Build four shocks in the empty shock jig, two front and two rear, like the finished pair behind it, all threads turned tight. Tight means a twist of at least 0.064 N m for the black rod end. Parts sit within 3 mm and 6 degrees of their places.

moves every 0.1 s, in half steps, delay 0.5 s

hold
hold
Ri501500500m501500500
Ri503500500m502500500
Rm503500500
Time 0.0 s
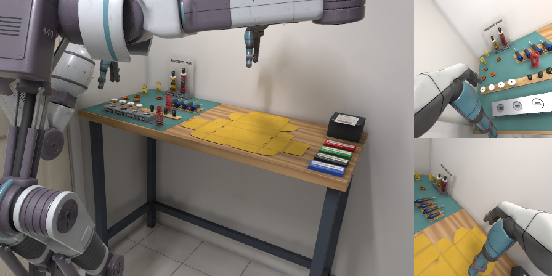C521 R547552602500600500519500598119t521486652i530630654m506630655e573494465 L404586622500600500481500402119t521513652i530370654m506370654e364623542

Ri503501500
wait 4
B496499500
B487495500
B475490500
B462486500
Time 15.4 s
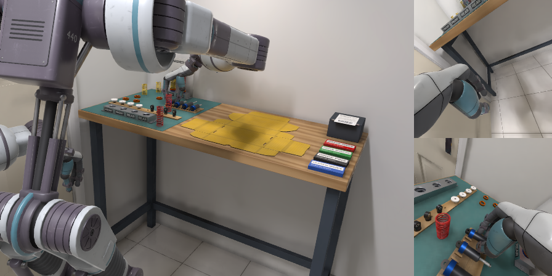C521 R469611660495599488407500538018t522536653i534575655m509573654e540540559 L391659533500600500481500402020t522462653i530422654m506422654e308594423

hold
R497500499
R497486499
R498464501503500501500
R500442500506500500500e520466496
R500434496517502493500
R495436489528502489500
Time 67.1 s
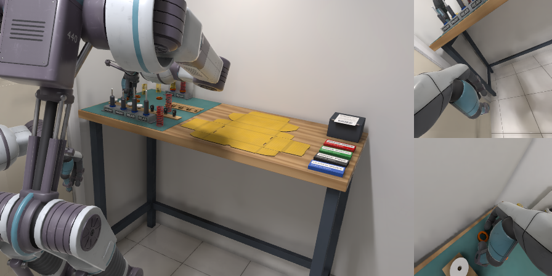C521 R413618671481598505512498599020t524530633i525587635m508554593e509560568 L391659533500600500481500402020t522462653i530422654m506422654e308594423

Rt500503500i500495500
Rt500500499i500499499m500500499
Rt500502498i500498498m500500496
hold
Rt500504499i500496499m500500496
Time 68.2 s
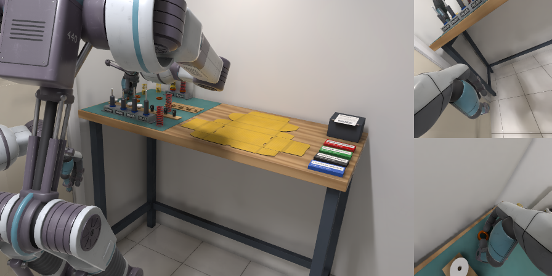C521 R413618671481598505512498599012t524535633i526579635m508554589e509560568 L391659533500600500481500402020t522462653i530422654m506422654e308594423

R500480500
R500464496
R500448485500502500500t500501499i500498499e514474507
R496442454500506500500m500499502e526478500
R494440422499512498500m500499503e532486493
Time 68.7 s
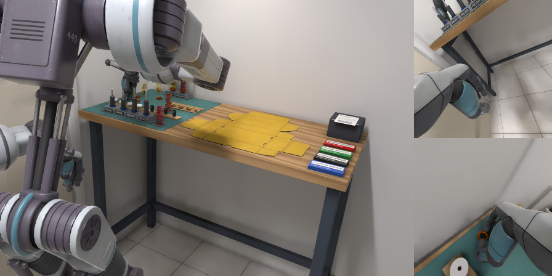C521 R413618671481598505512498599011t524535633i526579635m508554583e509560568 L391659533500600500481500402020t522462653i530422654m506422654e308594423

R492442406499514498500e531494491
R493440404500514500500e526492494
R493444404498514501500e519492494
R491442404497514499500t500503499i500496499m500500499e512490497
R490444402497514499500e505490502
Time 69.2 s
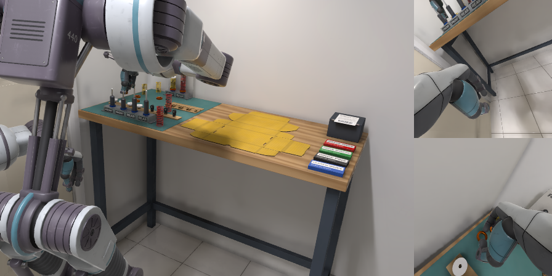C521 R413608667481598505514497599011t524535633i526578635m508555581e512556568 L391659533500600500481500402020t522462653i530422654m506422654e308594423

R491448404497514499500m500501498e500492504
R492476423497514499500e493502503
R494504444497512499500m500501498
R496520465497510499500
R498514479
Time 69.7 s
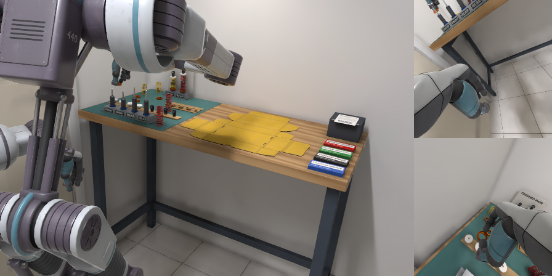C521 R411592642482598509527497596011t524535633i526579635m508554584e519554566 L391659533500600500481500402020t522462653i530422654m506422654e308594423

R498506490
Rt500502499i500497499m500499501
Rm500499503
R500500500499500498500
Rm500500503
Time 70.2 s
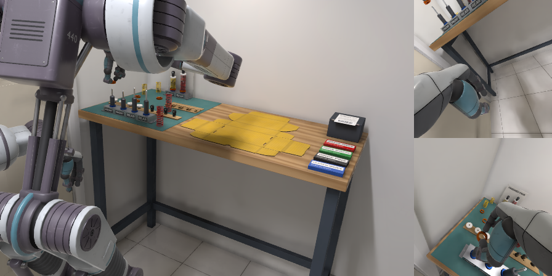C521 R409587624483598510538497593011t524535633i526578636m508556581e518556566 L391659533500600500481500402020t522462653i530422654m506422654e308595423

hold
hold
R504520494499500498500
R506540489
R504552490499500498500e506520489
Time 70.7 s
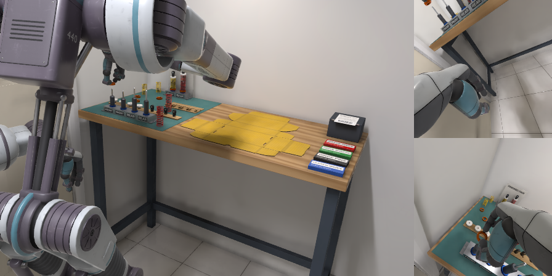C521 R409588623483598510538497592011t524535633i526578636m508555583e518556566 L391659533500600500481500402020t522462653i530422654m506422654e308595423

R502548495
R500540500
R500534500
R500536500
R500546500e501518491
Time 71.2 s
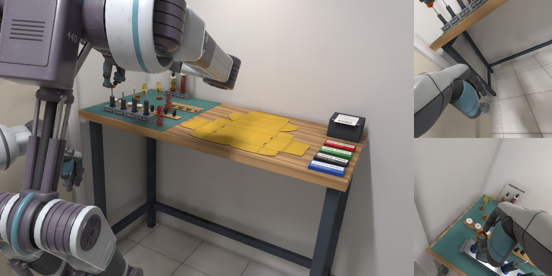C521 R409592622485598509538497592011t524535633i526578636m508555585e518559565 L391659533500600500481500402020t522462653i530422654m506422654e308595423

R500540500e500514494
R499528498t500501500i500498499e500510494
R500514500i500499500
Rt500499500i500501500
R500500500
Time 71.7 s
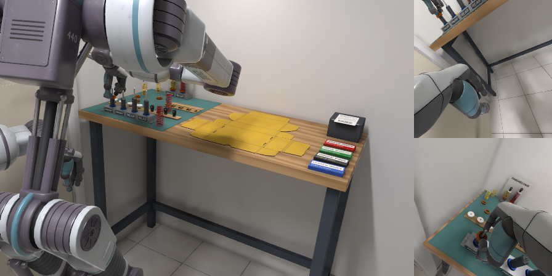C521 R410603621485598509538497592011t524535633i526578636m508555585e518563562 L391659533500600500481500402020t522462653i530422654m506422654e308595423

Rt500498500i500502500
Rt500496500i499505500m500500503
Rt500496500i499506500m500500505
Rt500498500m500500506
Rm500500505
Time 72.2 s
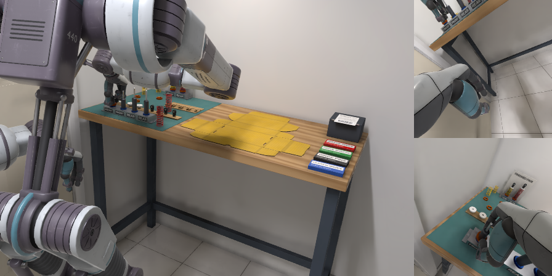C521 R410610621485598509538497592011t524535633i526578636m508555585e518566561 L391659533500600500481500402020t522462653i530422654m506422654e308594423

hold
hold
Rm500500501
Ri500500499
hold
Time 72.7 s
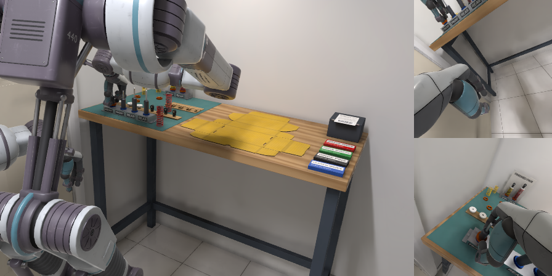C521 R410610621485598509538497592019t524531633i525584636m508555589e518566561 L391659533500600500481500402020t522462653i530422654m506422654e308594423

hold
R500474500
R500446500
R500418500e499462520
R501408502t500498500i500502500e499452524
R507404512t500496500i499504500e501450523
R514420524e506458515
R532468552500502500500i500502500e518476501
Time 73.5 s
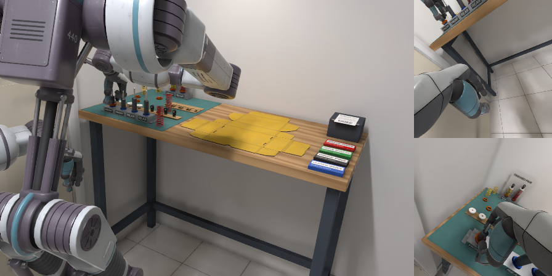C521 R410606621485598509538497592019t524531633i525585635m508555593e518565561 L391659533500600500481500402020t522462653i530422654m506422654e308595423

R547516578e528494490
R556550589e530508483
R557552591501500502500e527508482
R554550588e522508485
R553552586e515510489
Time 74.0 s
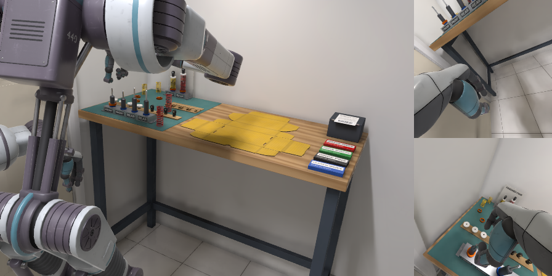C521 R412584625485598510538497592024t524527633i525589635m508555593e519554566 L391659533500600500481500402020t522462653i530422654m506422654e308595423

R550546579e510510492
R543540569502502504500e506508493
R531528550
R521520530503500501500
R510510513
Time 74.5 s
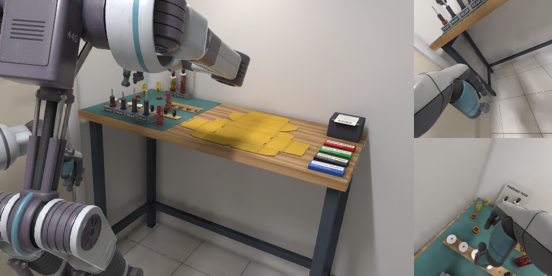C521 R426595647484598509539498592024t524527633i525589635m508555593e525554563 L391659533500600500481500402020t522462653i530422654m506422654e308594423

hold
hold
hold
hold
R485518506
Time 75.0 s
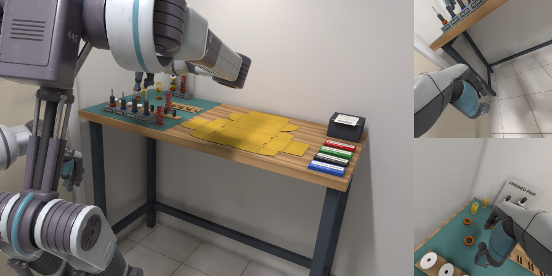C521 R434603661483598509539498592024t524527633i525589635m508555593e526556562 L391659533500600500481500402020t522462653i530422654m506422654e308594423

R473536513
R465548514
R471546514e465516510
R480542510502502499500e474512506
R491536504
R497528499
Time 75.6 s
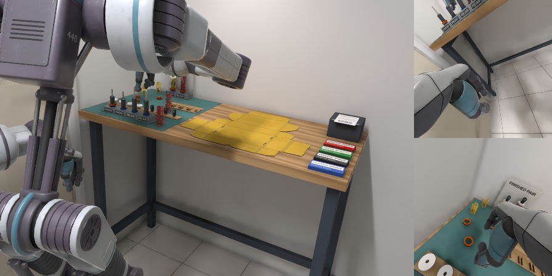C521 R434604662483598510539497592024t524527633i525589635m508555593e525556562 L391659533500600500481500402020t522462653i530422654m506422654e308594423

R500520500
R501510502
hold
hold
Rt500504500i500497500
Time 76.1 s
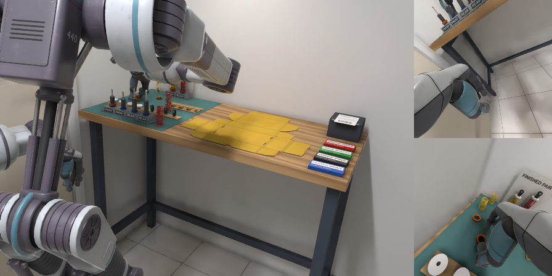C521 R427616665484598510540497592024t524527633i525589635m508555593e517561564 L391659533500600500481500402020t522462653i530422654m506422654e308594423

Rt500505500i500495500
hold
Rt500503500i500495500
Ri500495500
Rt500502500
Rt500502500i501495500
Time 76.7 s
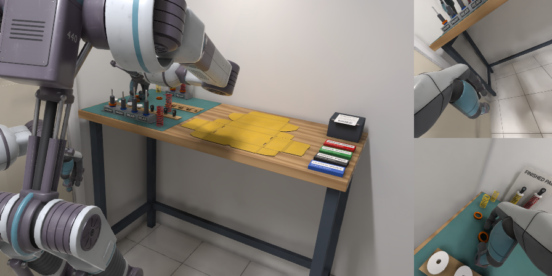C521 R427618665483598510540497592024t524527633i525588635m508555593e517563563 L391659533500600500481500402020t522462653i530422654m506422654e308594423

Ri501495500
Rt500500499i500499499m500500499
Rt500502498i500498498m500500496
hold
Rt500504499i500497499m500500496
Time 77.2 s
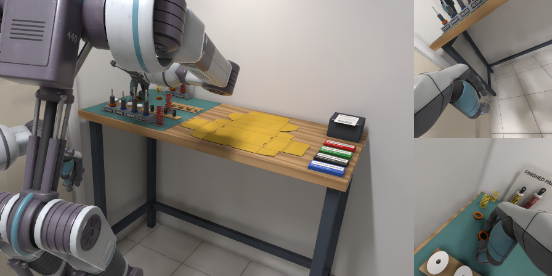C521 R427618665483598510540497592015t524533633i526581635m508555593e517563563 L391659533500600500481500402020t522462653i530422654m506422654e308594423

Rm500500496
Rm500500496
R500502500m500500496
R500498500m500500496
R500490500
